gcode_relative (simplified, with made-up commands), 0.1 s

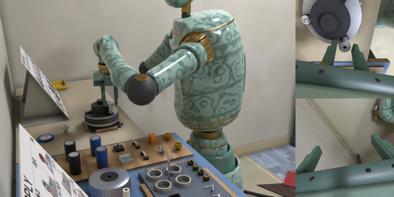R 34 -523 752, -2 -1 -100, 0 100 -1, 110. L 422 231 927, 0 0 -100, -99 -15 0, 33. Base. Camera 269 1375 1328, 1 -95 -32, -100 0 -3

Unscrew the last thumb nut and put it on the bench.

T2 G91 G1 X0.0 Y0.0 Z0.0 A0.0 B0.0 C0.0 S0.0
